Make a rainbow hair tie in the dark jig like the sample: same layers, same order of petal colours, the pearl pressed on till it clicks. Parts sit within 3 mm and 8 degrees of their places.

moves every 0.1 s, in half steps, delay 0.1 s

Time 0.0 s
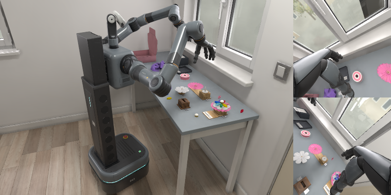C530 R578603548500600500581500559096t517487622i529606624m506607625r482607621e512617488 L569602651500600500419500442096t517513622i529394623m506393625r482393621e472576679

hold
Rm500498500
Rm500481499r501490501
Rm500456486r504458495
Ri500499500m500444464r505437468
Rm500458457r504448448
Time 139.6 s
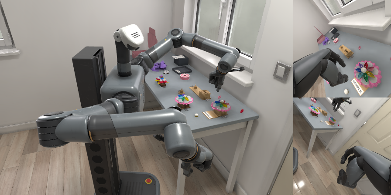C530 R534638373500600500579500561008t517529608i525563609m506544575r487540567e430592372 L601641531500600500523500403014t517475624i525433625m506456575r487460567e542575562

L513510534500426500500e520518479
L513512536500426500500
L513514536500428500500
L513512534500428500500
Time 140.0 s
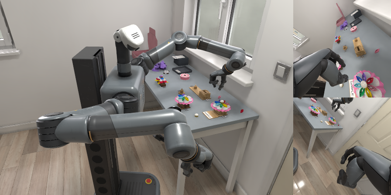C530 R534638373500600500579500561008t517529608i525563609m506544575r487540567e430593372 L604644538500600500571500429014t517475624i525433625m506456575r487460567e546581559

L513512532500428500500e516524490
L513512534500428500500e512514488
L511510534500426500500e509516493
L511510534500426500500e508524501
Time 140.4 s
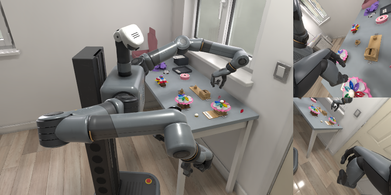C530 R534638373500600500579500561008t517529608i525563609m506544575r487540567e430593372 L606646545500600500597500477014t517475624i525433625m506456575r487460567e549585558

L513510534500428500500e507528509
L513512534500428500500
L513512534500428500500e499544532
L511512534498426500500e494542541
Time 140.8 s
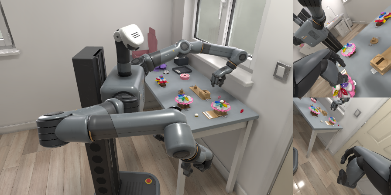C530 R534638373500600500579500561008t517529608i525563609m506544575r487540567e430592372 L610649553499600501593500537014t517475624i525433625m506456575r487460567e550593561

L511512534498426498500
L513510534500426498500
L511510534500426500500
L511512534500428500500
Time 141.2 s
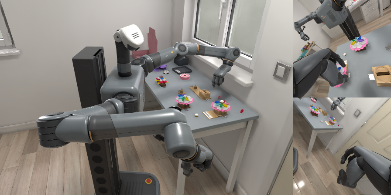C530 R534638373500600500579500561008t517529608i525563609m506544575r487540567e430593372 L612651560500600500564500576014t517475624i525433625m506456575r487460567e546597571

L513514534500428500500
L513514534500426500500
L511514534500426498500
L509514532500426498500
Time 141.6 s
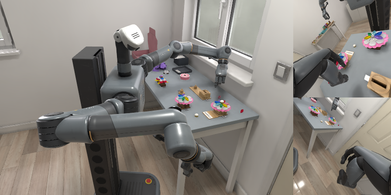C530 R534638373500600500579500561008t517529608i525563609m506544575r487540567e430593372 L615654567499600500515500599014t517475624i525433625m506456575r487460567e538596582

L511514532498426498500
L511516530498428498500
L510520530500428500500
L510522528500426500500
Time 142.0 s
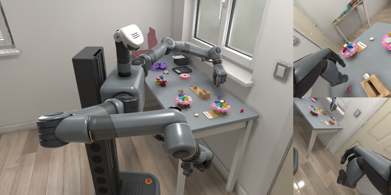C530 R534638373500600500579500561008t517529608i525563609m506544575r487540567e430593372 L617658574499600500461500592014t517475624i525433625m506456575r487460567e526594591

L510524528500428498500
L508532526500432498500
L508544524500440498500
L515566519500464500500
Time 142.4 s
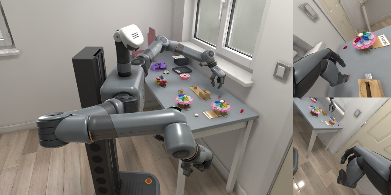C530 R534638373500600500579500561008t517529608i525563609m506544575r487540567e430593372 L619665579500600499421500562014t517475624i525433625m506456575r487460567e518592596

L522584516502488500500
L536576514
L547550513
L541524512
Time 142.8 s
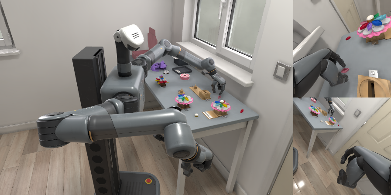C530 R534638373500600500579500561008t517529608i525563609m506544575r487540567e430593372 L628681583499600500418500557014t517475624i525433625m506456575r487460567e527600592

L527510508
L514502504
hold
hold
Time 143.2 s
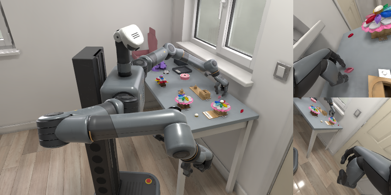C530 R534638373500600500579500561008t517529608i525563609m506544575r487540567e430593372 L630681584500600500418500557014t517475624i525433625m506456575r487460567e531603590

hold
L500500498
L503504494500502500500
L503508492
L503508496
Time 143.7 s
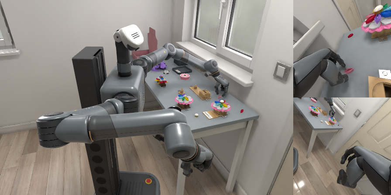C530 R534638373500600500579500561008t517529608i525563609m506544575r487540567e430593372 L631682583500600500419500558014t517475624i525433625m506456575r487460567e531604590

L500508500
L500510500
L500512500
L500512500
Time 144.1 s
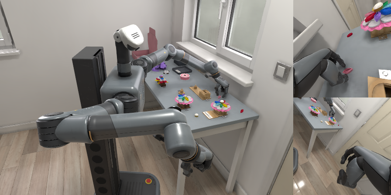C530 R534638373500600500579500561008t517529608i525563609m506544575r487540567e430593372 L631684583500600500419500558014t517475624i525433625m506456575r487460567e532605589

L500510500
L500510500
L500500500i500499500
Li500498500
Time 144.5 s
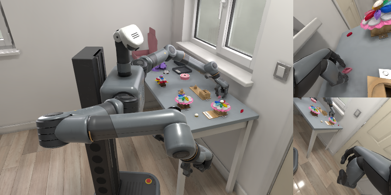C530 R534638373500600500579500561008t517529608i525563609m506544575r487540567e430593372 L631685582500600500419500558013t517475624i525433625m506456575r487460567e532606589

L500500500
hold
hold
hold
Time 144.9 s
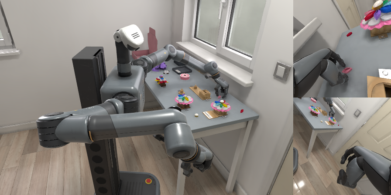C530 R534638373500600500579500561008t517529608i525563609m506544575r487540567e430593372 L631685583500600500419500558014t517475624i525432625m506456575r487460567e532606589

L498498502t500497500i500503500
L496498501500498500500t500495500i499505500
Lt500495500i499506500
Lt500495500i499506500
L500498500t500496500i499506500
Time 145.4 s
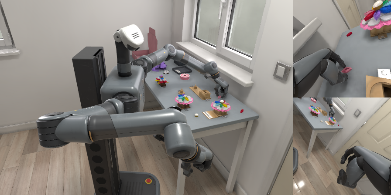C530 R534638373500600500579500561008t517529608i525563609m506544575r487540567e430593372 L630685583500600500418500557007t517470624i525437625m506456575r487460567e531605590

Lt500496500i499506500
Lt500500499i500503500
Lt501496499i500505498m500500499r500500499
Lt501492497i499508496m500500497r500500497
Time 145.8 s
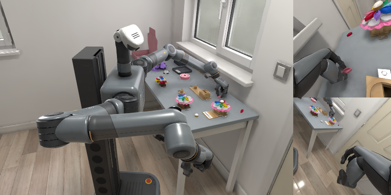C530 R534638373500600500579500561008t517529608i525563609m506544575r487540567e430593372 L630685583500600500418500557004t516469623i524442626m506456575r487460567e531605590

hold
Lt501491498m500500497r500500497
Lm500500497r500500497
Lm500500497r500500497
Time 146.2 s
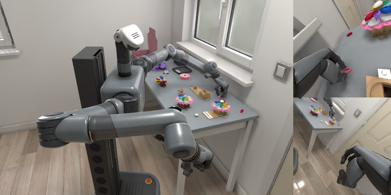C530 R534638373500600500579500561008t517529608i525563609m506544575r487540567e430593372 L630685583500600500418500557002t516467623i524442624m506456571r487460563e531605590

Li499508498m500500497r500500497
L498498500
L490488496t503493498m500500497r500500497
L479474493
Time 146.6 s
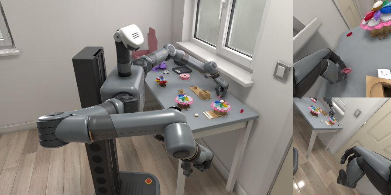C530 R534638373500600500579500561008t517529608i525563609m506544575r487540567e430593372 L630684583500600500418500557002t515467623i524442625m506456568r487460560e530604590

L457460487
L444446483m500500497r500499499
L450422482498502500500
L462404482498506500500
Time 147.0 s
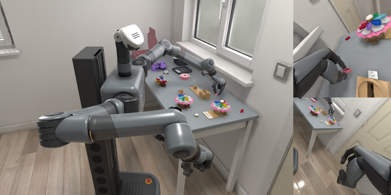C530 R534638373500600500579500561008t517529608i525563609m506544575r487540567e430593372 L620672579501600500418501558002t516467623i524442625m506456564r487459558e519595596

L451418474500518502500t502492498m500499499r500499499
L433446463500532502500
L420470457500540502500
L416484455500542502500
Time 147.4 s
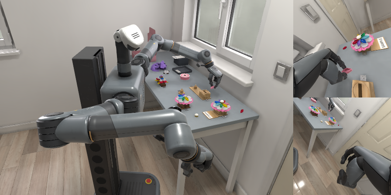C530 R534638373500600500579500561008t517529608i525563609m506544575r487540567e430593372 L609659573501600500429500570002t516467623i524442625m506455563r487458557e507591600

L414492452500542502500
L412498452498542502500
L412500452498542502500
L414502452500542502500
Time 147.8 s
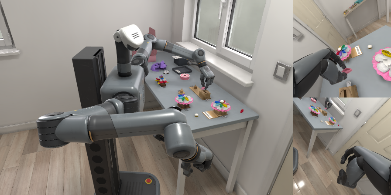C530 R534638373500600500579500561008t517529608i525563609m506544575r487540567e430593372 L588658562501600500456500590002t516467623i524442625m506455563r487458557e497592603

L420506455500540502500
L427510460500536502500
L440514468500530502500
L453516475498522502500
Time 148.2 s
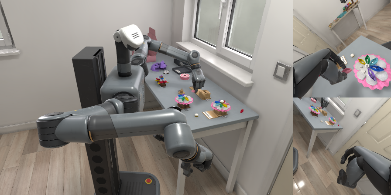C530 R534638373500600500579500561008t517529608i525563609m506544575r487540567e430593372 L574659555501600500479500598002t516467623i524442625m506455563r487458557e490593604

L472518486498516502500
L487516494500510502500
L494510497
hold
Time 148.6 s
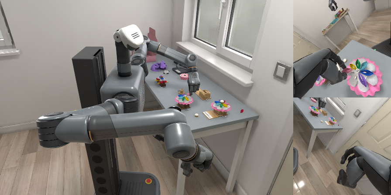C530 R534638373500600500579500561008t517529608i525563609m506544575r487540567e430593372 L568663552500600500489500599002t516467623i524442625m506455563r487458557e490593604

hold
hold
hold
L497506506500504500500
L495512509500506500500
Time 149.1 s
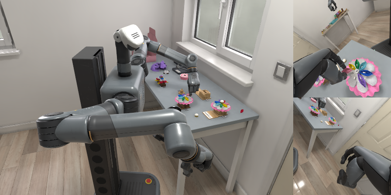C530 R534638373500600500579500561008t517529608i525563609m506544575r487540567e430593372 L568663552500600500489500599002t516467623i524442625m506455563r487458557e490593604

L497512508500504500500
L500506502
hold
hold
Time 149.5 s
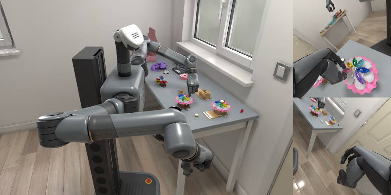C530 R534638373500600500579500561008t517529608i525563609m506544575r487540567e430593372 L567665553500600500492500600002t516467623i524442625m506455563r487458557e490593604

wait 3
L498502498
L498504498
L498506498500498500500
L498506498
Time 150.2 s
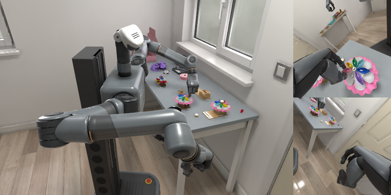C530 R534638373500600500579500561008t517529608i525563609m506544575r487540567e430593372 L567666553500600500491500600002t516467623i524442625m506455563r487458557e490593604

L500504498
L500504498
L500506502500498500500
L499508504500496500500
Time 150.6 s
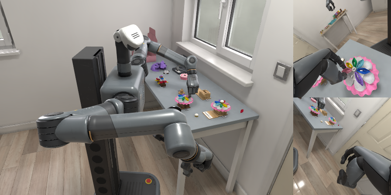C530 R534638373500600500579500561008t517529608i525563609m506544575r487540567e430593372 L567667552500600500491500600002t516467623i524442625m506455563r487458557e490593604

L499504504500496500500
hold
Lt503492498r500499500
hold
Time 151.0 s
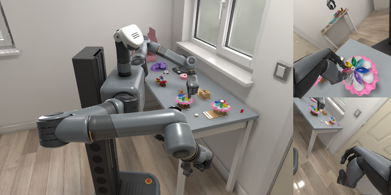C530 R534638373500600500579500561008t517529608i525563609m506544575r487540567e430593372 L567667553500600500489500599002t516467623i524442625m506455563r487458557e490593604

hold
Lt501496499i499504498
L500502500t499500500i500501500r500501500
Lt499501500i500499500
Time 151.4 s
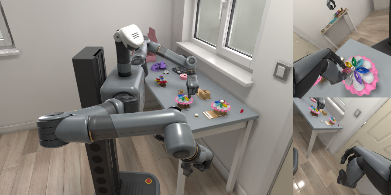C530 R534638373500600500579500561008t517529608i525563609m506544575r487540567e430593372 L567667553500600500489500599003t517468623i525441625m506455563r486457557e490593604

Lt500502500i500498500
Lt500502500i500498500
Lt500503500i500497500
Lt500502500i500496500m500500502r500500501
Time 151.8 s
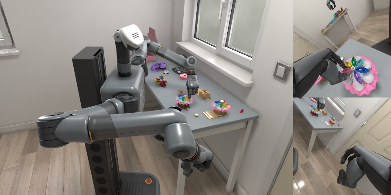C530 R534638373500600500579500561008t517529608i525563609m506544575r487540567e430593372 L567668553500600500489500599007t516470623i525439625m506455563r487458557e490593604

Lt501500500i500497500m500501506r500501505
Li500499500m500500506r500502506
Lm500500506r500502506
Lm500500506r500500505
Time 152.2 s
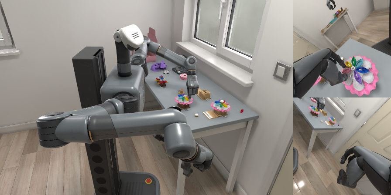C530 R534638373500600500579500561008t517529608i525563609m506544575r487540567e430593372 L567668553500600500489500599008t516471623i525436625m506455569r487460562e490593604

Lr500500504
L500498502m500501503
L500496502
L502494502m500500501
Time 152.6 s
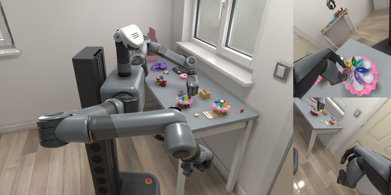C530 R534638373500600500579500561008t517529608i525563609m506544575r487540567e430593372 L567668553500600500489500599008t517471623i525437625m506456574r487460566e490593604

L502490500
L504484499
L504478499
L510474498500496500500
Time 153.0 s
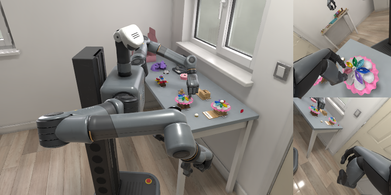C530 R534638373500600500579500561008t517529608i525563609m506544575r487540567e430593372 L568665553500600500489500599008t517471623i525437625m506456575r487460566e490593604

L519474495500492500500
L538476490500484500500
L561480483500478500500
L580486478500472500500
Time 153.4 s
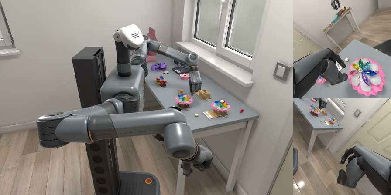C530 R534638373500600500579500561008t517529608i525563609m506544575r487540567e430593372 L574660551500600500480500598008t517471623i525437625m506456575r487460566e494592603

L595492476500468500500
L599498475500466500500e572486477
L599500473500464498500
L601498473500464498500
